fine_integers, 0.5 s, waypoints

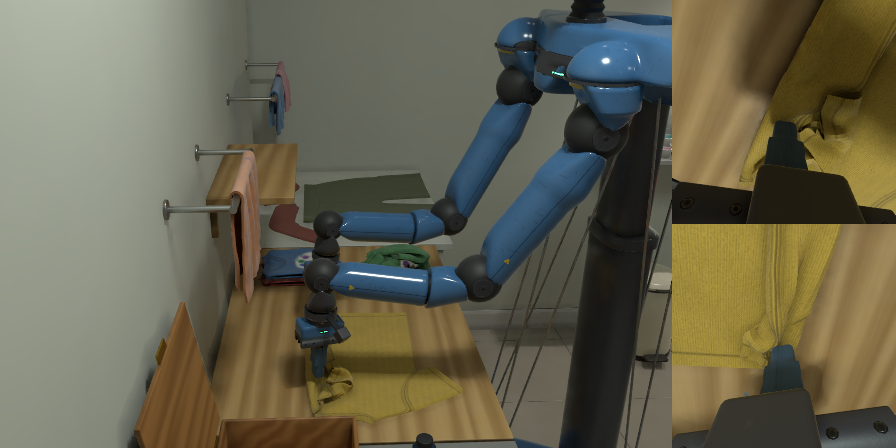R 584 -110 42, 10 3 -99, 96 25 11, 0. L 608 169 45, 6 2 -100, -96 -28 -6, 0. Base. Camera 663 1422 901, -7 -92 -38, -100 8 -1
58421,-11043,4216,18787,24299,1303,0,60764,16893,4548,-24734,18526,-577,0,0,0,0

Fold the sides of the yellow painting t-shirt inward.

58834,-11159,1801,18957,24970,59,0,60921,16724,1836,-24987,19069,-10,30,11,2,2
